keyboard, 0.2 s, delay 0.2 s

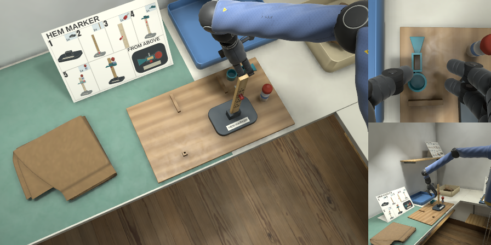R 217 1318 781, 35 93 8, 34 -5 -94, 46, tips 0 -35 177, 15 33 178, -15 33 178. Base. Camera 1441, 0 92 38, 100 0 0

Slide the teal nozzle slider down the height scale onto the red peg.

> d2 f11 w3
